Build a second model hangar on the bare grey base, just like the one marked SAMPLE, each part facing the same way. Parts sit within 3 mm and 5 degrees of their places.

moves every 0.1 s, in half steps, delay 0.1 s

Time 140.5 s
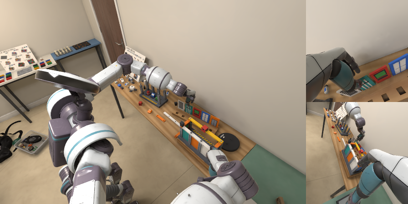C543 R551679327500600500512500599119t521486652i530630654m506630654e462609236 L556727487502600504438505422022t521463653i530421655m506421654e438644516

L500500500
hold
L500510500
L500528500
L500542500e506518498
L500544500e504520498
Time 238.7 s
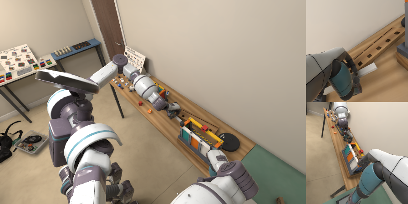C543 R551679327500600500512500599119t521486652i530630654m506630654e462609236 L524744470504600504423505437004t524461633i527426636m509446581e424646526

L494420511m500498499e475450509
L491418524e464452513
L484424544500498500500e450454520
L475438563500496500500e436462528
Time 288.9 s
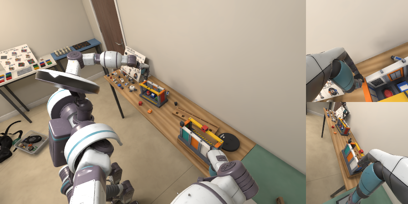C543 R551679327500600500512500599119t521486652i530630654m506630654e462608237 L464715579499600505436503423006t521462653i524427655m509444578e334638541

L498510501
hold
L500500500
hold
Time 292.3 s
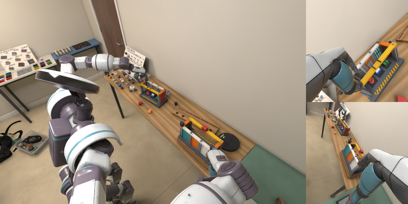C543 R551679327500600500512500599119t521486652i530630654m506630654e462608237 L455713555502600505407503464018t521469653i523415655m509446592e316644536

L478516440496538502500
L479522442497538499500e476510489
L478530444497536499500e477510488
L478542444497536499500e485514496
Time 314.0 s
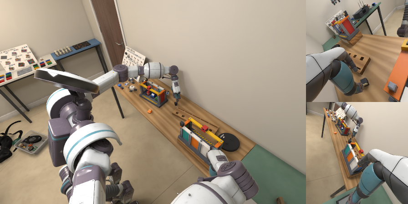C543 R551679327500600500512500599119t521486652i530630654m506630654e462608236 L531746520502600498474502596026t522474653i522410654m508446592e422671526

hold
hold
hold
L498514501500502500500t500498500i500501500
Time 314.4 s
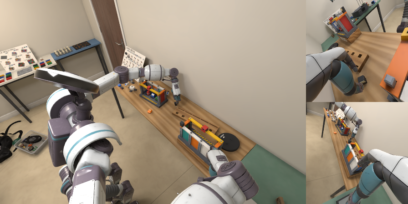C543 R551679327500600500512500599119t521486652i530630654m506630654e462608236 L531749520502600499474502597026t522474653i522410654m508446592e422672525

L498528501498502501500t500495500i501504500
L500536500498502501500
L502532499498502501500i500504500
L502518499t500498500
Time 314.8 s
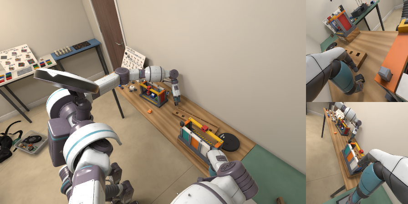C543 R551679327500600500512500599119t521486652i530630654m506630654e462608236 L531754520502600498475503597020t522470653i523413655m508446592e423675524

L499506498500502500500t499500500i499500500
Lt500499500i500501500
Lt500496499i501505499m500500499
Lt500498500i500502500m500500501
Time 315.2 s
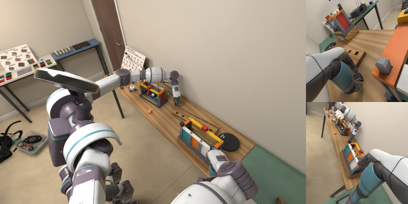C543 R551679327500600500512500599119t521486652i530630654m506630654e462608236 L531756520501600497477503597018t521468653i523415655m508446592e424677523

Lt500496500i500503500m500500501
Li500502501
Lt500497500i501503500
Lt500496500i501504500
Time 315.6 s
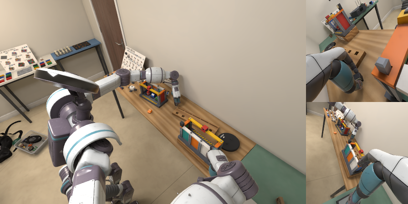C543 R551679327500600500512500599119t521486652i530630654m506630654e462608236 L531756520501600497476503597012t522464653i523418655m508446593e424677523

Li500505500
Lt500496500
Lt499496500i500504500
Lt499500500i500502500
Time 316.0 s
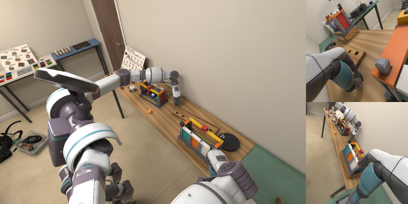C543 R551679327500600500512500599119t521486652i530630654m506630654e462608236 L531756520501600497476503597007t522461653i523423655m508446593e424677523

Lt500497499i501505499m500500498
Lt501493497i501508497m500501496
Lt501491497i501509497
L500496500t501490498i501509498m500500496
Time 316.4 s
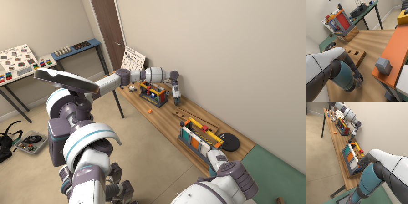C543 R551679327500600500512500599119t521486652i530630654m506630654e462608236 L531756520501600497476503597005t521460653i524425655m508446590e424677523

L498472501500496500500m500500496
L496448502500490500500m500500496e475466522
L492436506499478498500m500500496e456458534
L486438508500468500500
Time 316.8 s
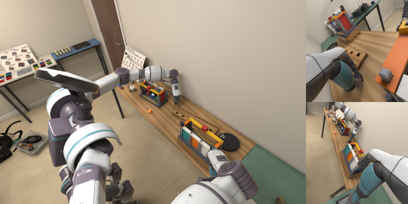C543 R551679327500600500512500599119t521486652i530630654m506630654e462608236 L531749520502600498471503596004t521460653i524424655m509446586e419671527

L482450510500464500500m500500496
L484460509497462499500
L484468509497462499500m500500497
L485470511499462498500m500499497e440470528
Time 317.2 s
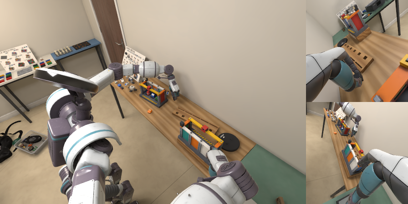C543 R551679327500600500512500599119t521486652i530630654m506630654e462608236 L527738522502600498446503584004t521460653i524424655m509446581e405665535

L484472509499462498500e443468525
L484474509499462498500e446470521
L484476509499462498500e449470518
L484478509499464498500e454466516
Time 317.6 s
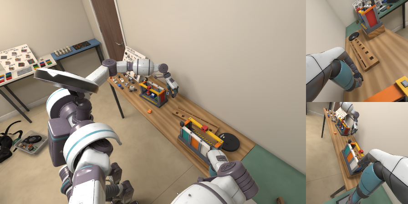C543 R551679327500600500512500599119t521486652i530630654m506630654e462608236 L525733524503600499427503568005t521460653i524424655m509445579e397660538

L484474509499464498500
L484476509498462501500
L484474509498462501500
L484476509500462500500
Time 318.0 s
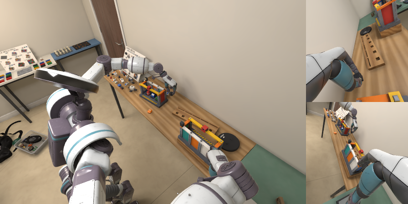C543 R551679327500600500512500599119t521486652i530630654m506630654e462608236 L521727527503600499409503542005t521460653i524424655m509445579e385650542

L486474508502462499500e473450503
L487474510500462500500e474444500
L486474508500464500500e480444498
L484476509500464500500
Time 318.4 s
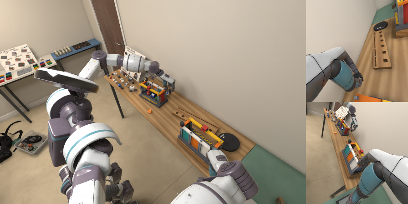C543 R551679327500600500512500599119t521486652i530630654m506630654e462608236 L518723529504600500402504519005t521460653i524424655m509445579e381642542

L484476509500462500500
L484476509500462500500
L486474508500462500500
L487476510500462500500e494474496
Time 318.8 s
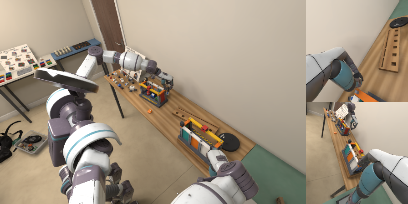C543 R551679327500600500512500599119t521486652i530630654m506630654e462608236 L515717531504600501400504491005t521460653i524424655m509445579e377633542

L487476510501462502500
L486476508501462502500
L485478506501462502500
L486476508502462499500t502491498m500499500
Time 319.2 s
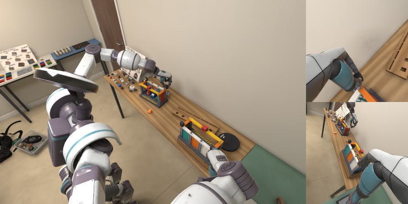C543 R551679327500600500512500599119t521486652i530630654m506630654e462607236 L512712533504600502407504463005t521460653i524424655m509445579e375629541

L487480510500462500500e507482495
L487486510501462502500
L486494508501462502500
L488504507501464502500
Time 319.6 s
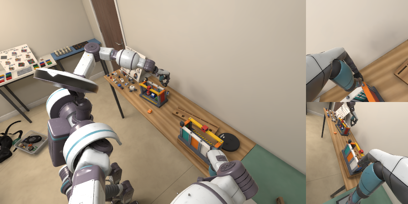C543 R551679327500600500512500599119t521486652i530630654m506630654e462608236 L509707535504600503423505436005t522460653i524424655m509444579e376625540

L490524507501472502500
L493538505501482502500e519506498
L496530502e513504499
hold
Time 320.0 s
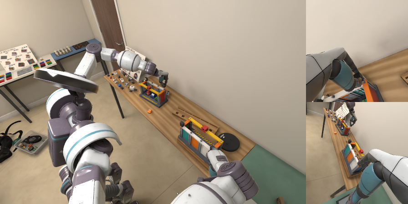C543 R551679327500600500512500599119t521486652i530630654m506630654e462608236 L507712537503600503436504424005t522460653i524424655m509444579e379627540

hold
hold
hold
hold
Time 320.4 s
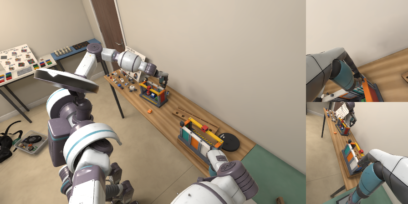C543 R551679327500600500512500599119t521486652i530630654m506630654e462608236 L507713536503600504436505423005t522460653i524424655m509444579e379627540

L501508497503502501500
L500512496505504502500
L501512497
L500508500
